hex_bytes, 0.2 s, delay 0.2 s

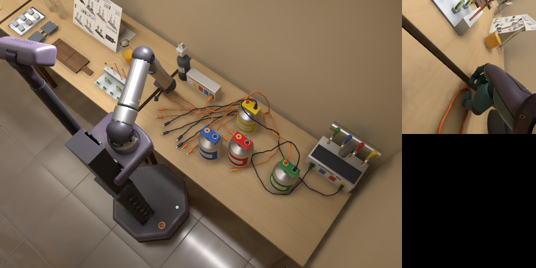R -299 1801 1146, 15 97 18, -77 0 64, 9, tips 17 30 106, 18 65 108, 6 43 74, -10 40 66, -21 39 60. Base. Camera 2588, -3 91 42, 100 4 0

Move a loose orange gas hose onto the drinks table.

80C800807800800800E6F800800800800800800800800800800800800800800800800800800
